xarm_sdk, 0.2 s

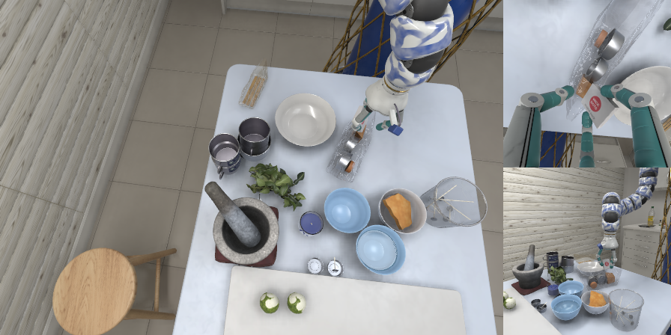R 431 251 116, 1 0 -100, 39 -92 1, 47, tips 0 -31 147, 28 16 147, -28 16 147. Camera 884 370 761, -19 -29 -94, -80 60 -2
arm.set_servo_cartesian([430.9, 250.6, 116.5, 179.7, -0.3, 23.1])
arm.set_gripper_position(282)
arm.move_thumb(0.0, -30.9, 146.8)
arm.move_index(27.7, 15.7, 146.8)
arm.move_middle(-27.7, 16.1, 146.9)

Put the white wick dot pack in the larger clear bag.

arm.set_servo_cartesian([429.8, 255.2, 103.0, 179.9, -0.6, 23.0])
arm.set_gripper_position(193)
arm.move_thumb(0.0, -31.0, 146.9)
arm.move_index(11.0, 12.9, 141.8)
arm.move_middle(-11.4, 14.3, 142.5)
